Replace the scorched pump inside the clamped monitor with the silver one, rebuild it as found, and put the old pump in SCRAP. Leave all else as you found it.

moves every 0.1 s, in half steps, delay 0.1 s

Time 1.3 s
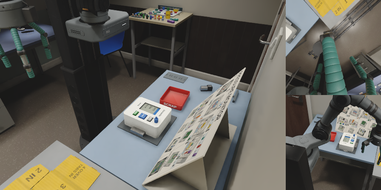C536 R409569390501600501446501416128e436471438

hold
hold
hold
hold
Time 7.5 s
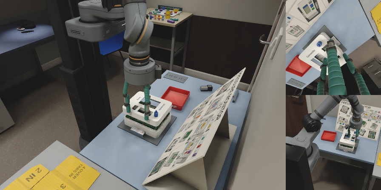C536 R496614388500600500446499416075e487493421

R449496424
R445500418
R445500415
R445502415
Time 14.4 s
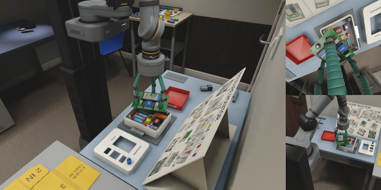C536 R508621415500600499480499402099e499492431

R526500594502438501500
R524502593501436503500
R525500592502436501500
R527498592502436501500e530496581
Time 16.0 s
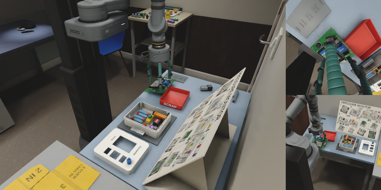C536 R522634464507600496584492446099e512503474

hold
hold
hold
hold
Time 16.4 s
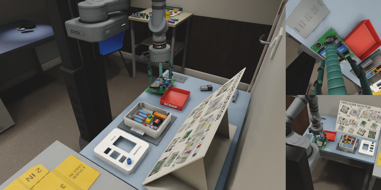C536 R523634464507600496584492446099e512502474

hold
hold
hold
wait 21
R499504502504500506500
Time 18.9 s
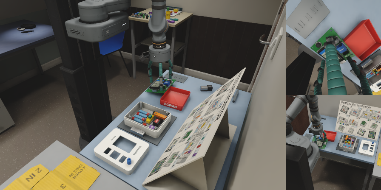C536 R523634464507600496584492446099e512502474

R498500504508502511500
R498498504512502515500
R498494504513500518500
R495494504513500518500
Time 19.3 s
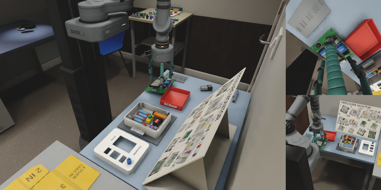C536 R522633464499600501584502446099e517501470

R495494504511502517500
R493494505512502515500
R491498504511500513500
R487506503511500510500
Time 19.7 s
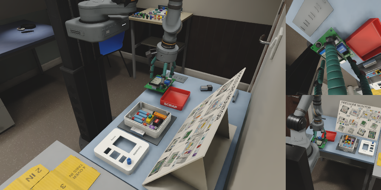C536 R522631465487599508583516446099e528499461

R488518505
R495532502504504506500
R501536498
R501522498
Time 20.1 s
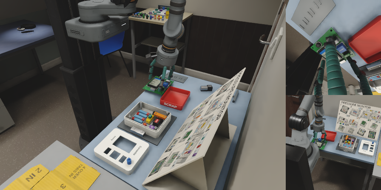C536 R521635465483598513582521447099e531503458

R497514501
R497512501
hold
R498508499504498500513
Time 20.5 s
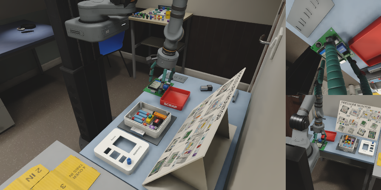C536 R521638465483598511582520446099e533507457

hold
hold
hold
R498504499502500501500
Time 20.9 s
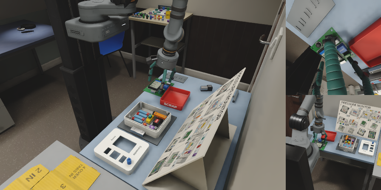C536 R521638465483598512582521447112e533507457

hold
hold
R498488499
R498470499502502501460
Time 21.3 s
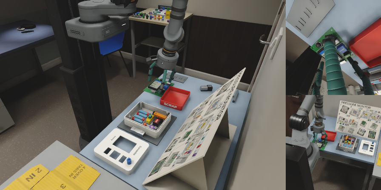C536 R521638465483598512582521447111e533507457

R498446495500504500460
R499432488500508500460
R498438470497520501460
R497454453496530500460
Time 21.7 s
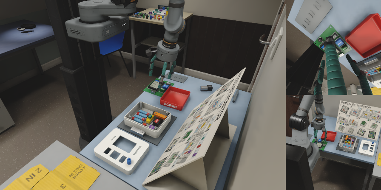C536 R521626463484598513579520443095e528497459

R495474444496536500460
R496490442496538500460
R495498444496538500460
R494500445494536499467
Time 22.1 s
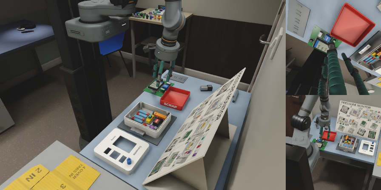C536 R520621451487598513561518423059e520492453

R494500445494536499500
R495500444494538499500
R496502446494538499500
R497502445494536499500
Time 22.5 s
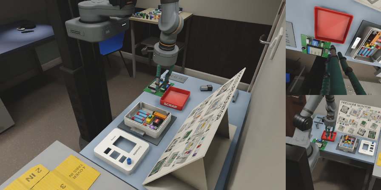C536 R519621439491599512537514408031e515492446

R496500446494536499500
R494500445494536499500
R495500444494536499500
R495500444494536499500
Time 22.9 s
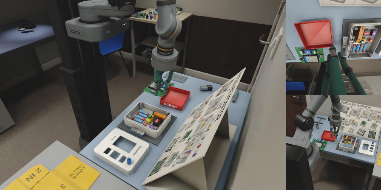C536 R518622427495599509510510401031e510494440

R494500445494538499500
R494500445494538499500
R496500446494536499500
R497500445494536499500
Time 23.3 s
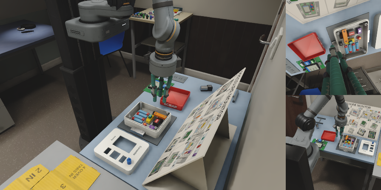C536 R517622415497600506482506402031e506495435

R495502444494536499500
R493502447496536500500
R495502453496532500500
R496504460496528500500
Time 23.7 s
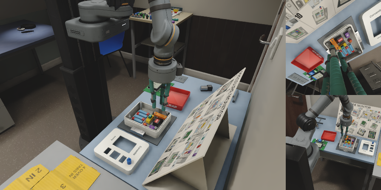C536 R516622404499600503456502410031e504498430

R499512472496518500500
R498518486496510500500
R500514496
R501504498
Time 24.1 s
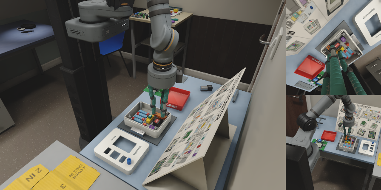C536 R515625398499600501445500417031e503501427

hold
hold
R500502500
R500506500e502506501
R500510500e503512504
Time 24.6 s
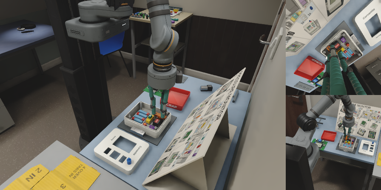C536 R515625398499600500445500416031e503502427

R501510498
R500510500
R500510500
R500510500
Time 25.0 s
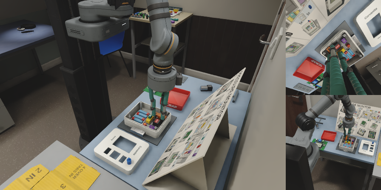C536 R516628398499600501445500416031e503504427

R500510500
R500510500
R500510500
R500508500
